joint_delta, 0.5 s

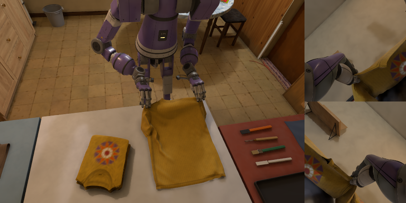R joints -3 35 -40 114 -91 -47 100, 387 -141 926, 84 -6 -54, 54 14 83, 0, tips 18 39 125, 23 51 126, 7 49 126, -12 47 122. L joints -18 8 -13 114 52 18 -60, 387 144 927, 84 8 -53, -54 13 -83, 0, tips 17 -40 125, 22 -53 126, 6 -48 126, -12 -47 122. Torso joints 520. Base. Camera 948 -264 1695, -60 16 -79, 18 98 5

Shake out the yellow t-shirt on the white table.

R496480498493484477481500t502535483i495479490m498489494r500500500 L527584420497675600361500t503465482i497522490m500511494 T501 B500500500
